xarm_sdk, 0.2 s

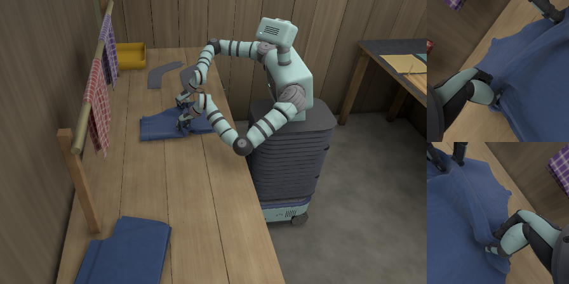R 589 -74 824, 0 0 -100, 99 15 0, 2, tips 14 16 104, 16 29 100, 4 31 101. L 586 101 824, 0 0 -100, -99 12 0, 0, tips 17 -47 97, 17 -60 105, 5 -55 106. Base. Camera 651 1430 1893, -12 -75 -66, -99 13 4
right.set_servo_cartesian([589.2, -74.2, 824.4, -179.9, -0.2, 98.8])
right.set_gripper_position(17)
right.move_thumb(13.6, 15.6, 104.3)
right.move_index(16.2, 29.0, 99.6)
right.move_middle(4.3, 30.6, 100.5)
left.set_servo_cartesian([586.4, 100.5, 823.6, 179.7, 0.0, -96.8])
left.set_gripper_position(0)
left.move_thumb(16.5, -47.4, 97.3)
left.move_index(17.0, -59.9, 105.1)
left.move_middle(4.5, -54.6, 105.8)
base.move(0.0, 0.0, 0.0)

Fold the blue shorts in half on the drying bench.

right.set_servo_cartesian([591.4, -74.8, 822.0, -180.0, -0.1, 98.7])
right.set_gripper_position(366)
right.move_thumb(12.6, 8.8, 104.8)
right.move_index(19.2, 66.7, 106.7)
right.move_middle(2.8, 69.6, 106.6)
left.set_servo_cartesian([586.8, 101.4, 820.5, 179.5, 0.0, -96.7])
left.move_thumb(17.2, -64.3, 86.3)
left.move_index(17.0, -39.7, 98.0)
left.move_middle(4.2, -39.3, 98.7)
base.move(0.1, -0.1, 0.0)
